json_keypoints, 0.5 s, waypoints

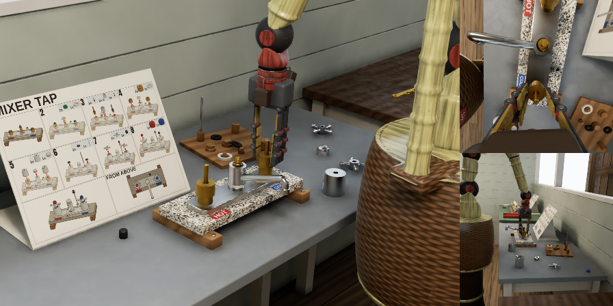R 399 178 113, -1 0 -100, 94 35 -1, 39. Base. Camera -808 1242 810, 72 -57 -40, -60 -80 4
{"arm": {"points": [400.0, 178.6, 232.6, 371.6, 168.0, 112.8, 427.2, 188.9, 112.4]}, "base": [0.0, 0.0, 0.000]}

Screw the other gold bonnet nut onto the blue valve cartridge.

{"arm": {"points": [400.2, 178.1, 231.1, 375.0, 183.7, 111.3, 423.9, 172.6, 110.9]}, "base": [0.0, 0.2, 0.000]}
